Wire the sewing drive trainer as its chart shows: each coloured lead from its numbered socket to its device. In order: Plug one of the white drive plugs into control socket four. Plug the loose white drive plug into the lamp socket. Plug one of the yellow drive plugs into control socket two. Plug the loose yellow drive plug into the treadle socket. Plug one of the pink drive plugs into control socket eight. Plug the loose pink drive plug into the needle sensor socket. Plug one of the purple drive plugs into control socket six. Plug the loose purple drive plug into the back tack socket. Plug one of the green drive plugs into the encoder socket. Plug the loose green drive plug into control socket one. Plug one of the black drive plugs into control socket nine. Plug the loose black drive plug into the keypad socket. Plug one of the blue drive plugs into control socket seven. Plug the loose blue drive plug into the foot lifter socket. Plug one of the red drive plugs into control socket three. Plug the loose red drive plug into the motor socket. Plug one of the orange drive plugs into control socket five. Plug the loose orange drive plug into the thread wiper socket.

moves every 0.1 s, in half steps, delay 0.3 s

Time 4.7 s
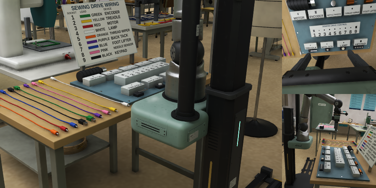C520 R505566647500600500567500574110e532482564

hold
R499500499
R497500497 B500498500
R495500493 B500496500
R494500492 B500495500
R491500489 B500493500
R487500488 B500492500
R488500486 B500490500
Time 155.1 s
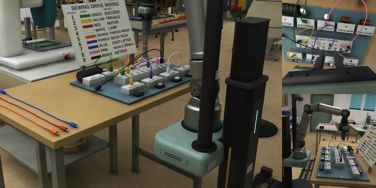C520 R503584673496600501554501584028e546524591

R461500460487534494500
R461500460487534494500
R461500460488534495500
R461500460487534496500
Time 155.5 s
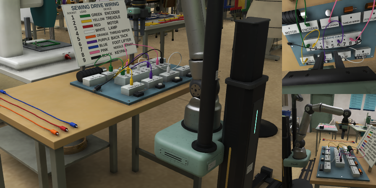C520 R495584664503600495574501567028e543524590

R460502461486534495500
R461502463487534494500
R464506462488534495500
R464510462487534496500
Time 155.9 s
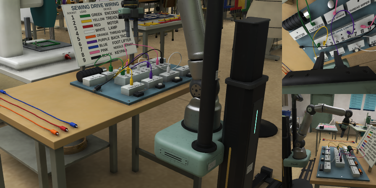C520 R486584655504599484589503545028e539525592

R466514467486534498500
R467518468486534498500
R470522471486534498500
R470524473487534499500
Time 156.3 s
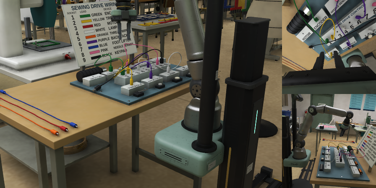C520 R478586646502597474598503520028e535526593

R473528476486534501500
R476532476486532501500
R475538480487534502500
R475540480487534502500
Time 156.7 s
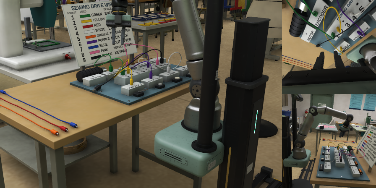C520 R471591640495593464600502493028e533527593

R479544484488534505500
R481546485488534505500
R485540487489530503500
R487536491490524502500
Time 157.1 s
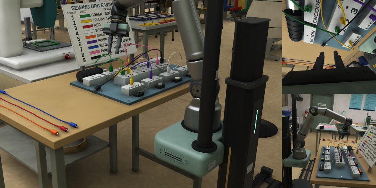C520 R465600635484589457594501467028e532527593

R491526495493518502500
R494518497496512502500
R497508497499506501500
hold
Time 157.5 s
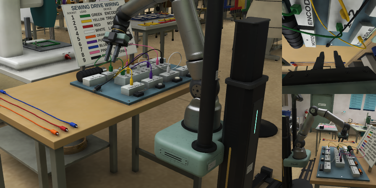C520 R462608633472585455585500448028e533527594

hold
R495506493499504501503
R491516486496510504500
R485526478493514507500
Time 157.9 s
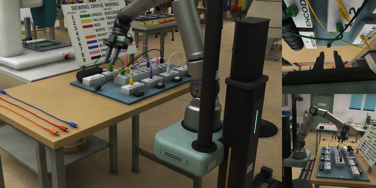C520 R461610632470584455583500444028e533527594

R479534473492520509500
R473540465489524509500
R471546461488526511500
R473548465491524510500
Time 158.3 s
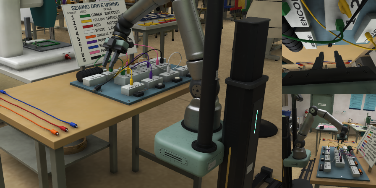C520 R459614629462581455578501437031e533527593

R477544469493520507500
R481538473496514504500
R485534478497508503500
R488532481
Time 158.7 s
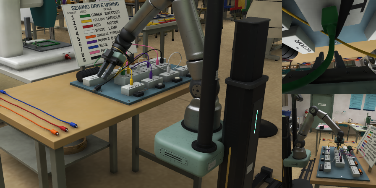C520 R453624621449574457565501424031e533527593

R489530485499502501500
R494518492
R500504497500500500500
hold
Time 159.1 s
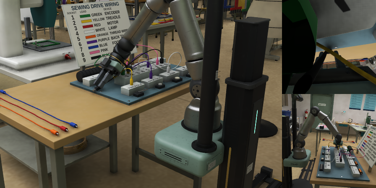C520 R449632616445572458560500420031e530528593

R500500500
R500500500500500500469
hold
hold
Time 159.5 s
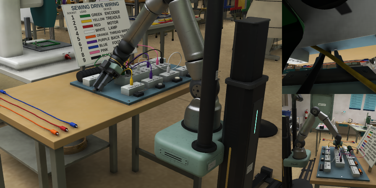C520 R449634615445572459560500420031e529529594

hold
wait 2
R501480501501500499500
R503456503503500497500
R506434503505498494500
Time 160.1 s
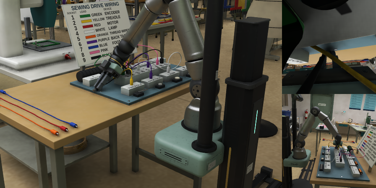C520 R449634615445572459560500420015e529529594

R507420507508498488500
R510406507511498485500
R513402509513496482500
R519400512515496481500
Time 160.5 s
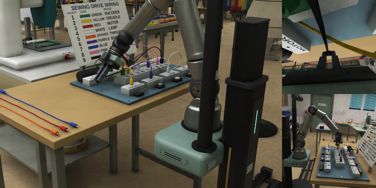C520 R450622616448575460561501421015e533526590

R524404516515496481500
R538412523517496481500
R554424535519496479500
R572442546517496478500
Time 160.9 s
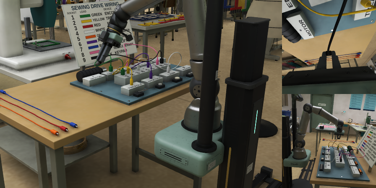C520 R454600618459586468563500422015e542523582

R582462555516498479500
R590480559517498481500
R593490559516496482500
R591498560515496481500
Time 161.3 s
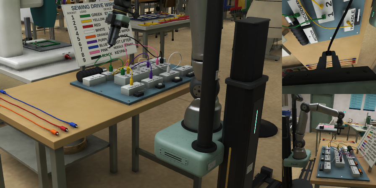C520 R467585627474594479565501424015e548521579

R591500560515496481500
R591500560515496484500
R591498560515498484500
R591500560515498484500
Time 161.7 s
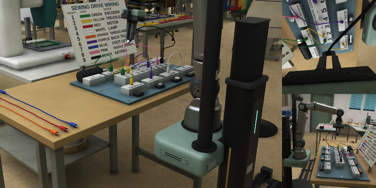C520 R487583640488599491567501425015e553521577

R591500560516496482500
R593498559516496482500
R591496560515498484500
R593496561516498485500
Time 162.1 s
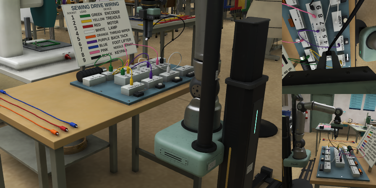C520 R508583654501600502568501427015e556521576

R590498562517496483500
R591500560517496483500
R590506559517498483500
R582526555520498480500
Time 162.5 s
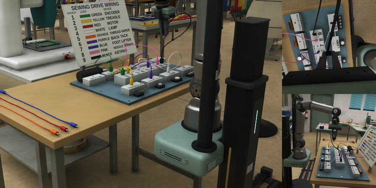C520 R529582667513598514570501429015e558521576

R569552549521496479500
R543576530520496480500
R519594515519496482500
R505600507516496485500
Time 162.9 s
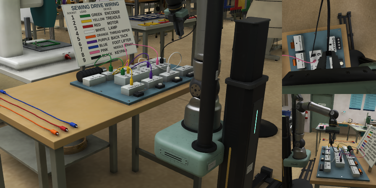C520 R548586680526593528572501430015e558521577

R500596503513498488500
R500582500
R499566499
R500548500500500500500
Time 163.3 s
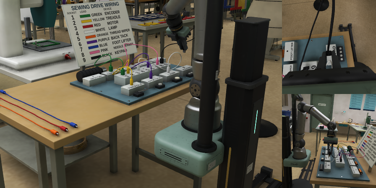C520 R553606683537584540574500432015e556521580

R500530500
R500514500
hold
hold
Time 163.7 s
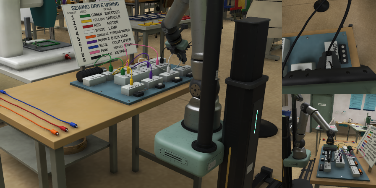C520 R553620683538582542574500433015e551522585

hold
R500506500
R500514500499500501500
R500516500
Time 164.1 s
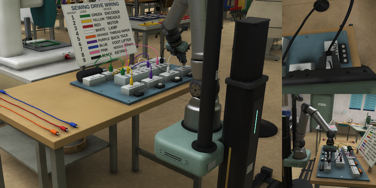C520 R553621683538583542574500433015e550522586

R500514500
R500514500
R500516500
R500518500
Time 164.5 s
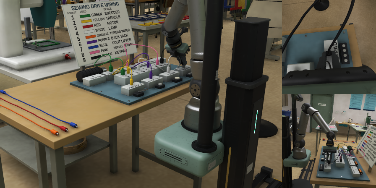C520 R553623683537583541574500433015e549523587

R499520499
R499526499
R499528499
R500530500
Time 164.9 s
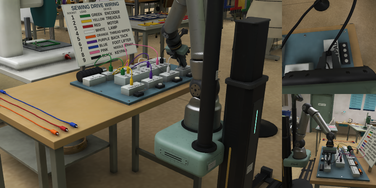C520 R553625683538582542574500433015e548523588

hold
hold
hold
hold
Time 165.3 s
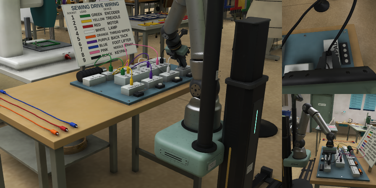C520 R553625683539582543574500433015e548523589

R497514500491500508500
R497500500487500512500
R497498500491500510500
hold
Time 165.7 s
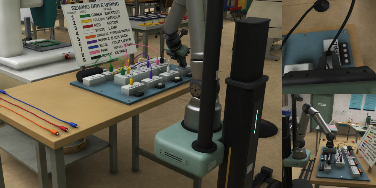C520 R553626684538582542574500433015e548523589

R496500499
R499504499
R499510499
R499514499
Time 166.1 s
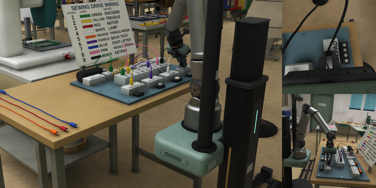C520 R553626684534587537574500432015e549523589

R499520499
R499524499
R499520499
hold
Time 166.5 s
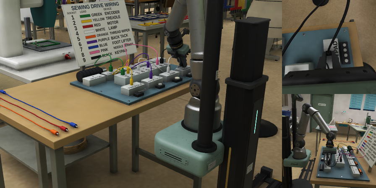C520 R553626684534586538574501433015e549523589

hold
R499508499
R499502499496500502510
R499500499499500501506
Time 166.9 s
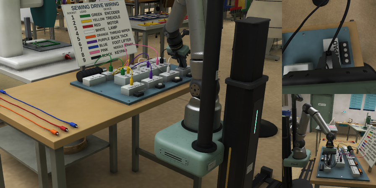C520 R553627684534586538574501433015e548523590

R499498499499500501500
R500494500
R499492501
R500494500
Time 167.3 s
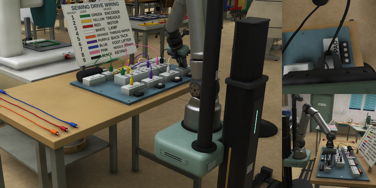C520 R553627684534586538574500433021e549523590

hold
hold
R500500500500500500479
hold
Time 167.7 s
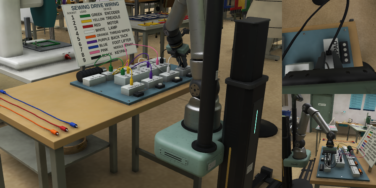C520 R553625684534587537574500433021e549523589

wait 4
R500502500
R500506500
R500512500
R500518500
R500522500
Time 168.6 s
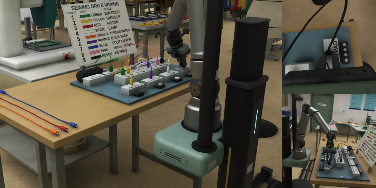C520 R553625684534587537574500433015e549523589

R500524500
hold
hold
R500512500
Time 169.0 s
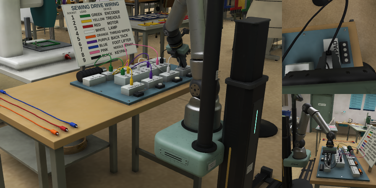C520 R553625683534586538574500432015e549523589

R500500500
R500498500
R500498500500500500510
R500498500500500500509
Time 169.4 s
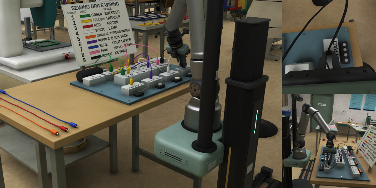C520 R553625683534586537574500433015e549523589

R500496500
R500484500
R500466500
R499446499499496501500
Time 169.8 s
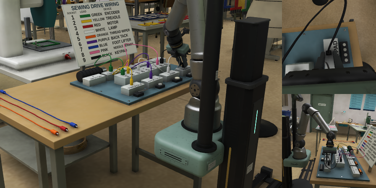C520 R553625683534587537574500433024e549523589

R499428499495492503504
R499412499492488506500
R494404497488482508500
R490402491486478509500
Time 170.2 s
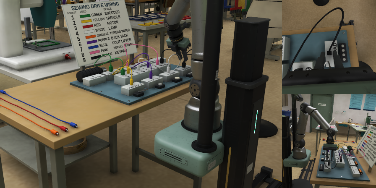C520 R553616683532587537575500434024e552522585

R481408483485478511500
R462424461484476509500
R444444439481474507500
R434468427481474507500
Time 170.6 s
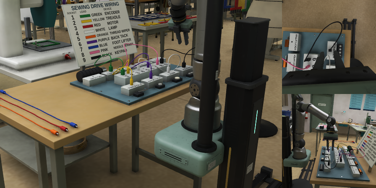C520 R551594682521592532584500446028e558521577

R430492422482478505500
R428502419483480507500
R426504418483480507500
R427502419483480504500
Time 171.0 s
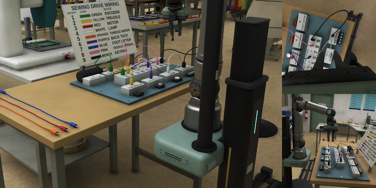C520 R538584668510597522593499463028e563521571

R427502416483480504500e517502493
R429502418485480505500
R429502418483480504500
R429502418482480502500
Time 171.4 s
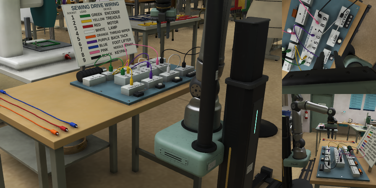C520 R522584650504599511598499478028e566521566

R427502419483480501500
R430502419484480499500
R430502419483480498500
R430500419482480500500
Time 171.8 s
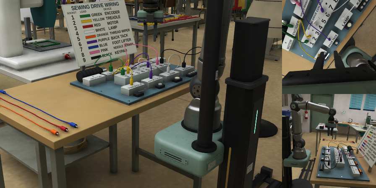C520 R506584631501600499600499494028e568521566

R429502418482480500500
R432504417483480498500
R433508419483480498500
R432516420483480498500
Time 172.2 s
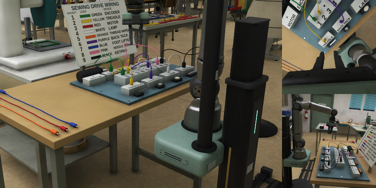C520 R490584613503599487600498510028e563521568

R433522422483478498500
R435530423483478495500
R439536424483480495500
R438542426483480495500
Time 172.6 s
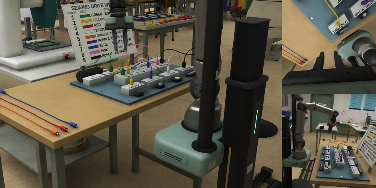C520 R475587595508597475597498526028e554521572

R441546428486480495500
R442548430486480495500
R442548430484480494500
R441550431485480492500
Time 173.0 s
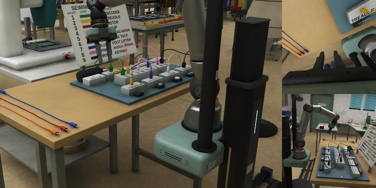C520 R461595578517592465591498542028e539523577

R442550430485480492500
R444548431487480491500
R445548432488482489500
R445548432487482491500
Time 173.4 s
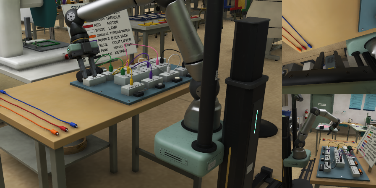C520 R448606562529587459583499556028e521529580

R445546435487482491500
R453540445490484491500
R463532454491486495500
R476522470494490497500
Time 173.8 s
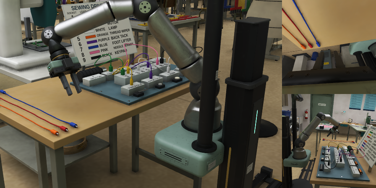C520 R436617547542580456574499568028e500542579

R483514483497496497500
R492506491499498499500
hold
hold
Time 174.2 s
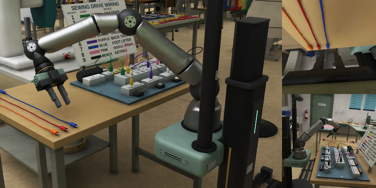C520 R428623538550575456567499574028e486555576

hold
R505504497496502496503
R512508489493502493500
R519514482488500489500
R526518477486500485500
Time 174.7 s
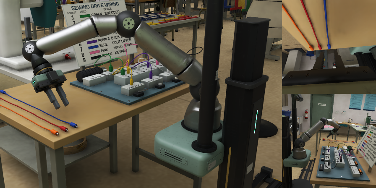C520 R428624537550575456566499575028e485556576

R527526479486502485500
R526526477487502488500
R522528482490500491500
R516530485495500493500
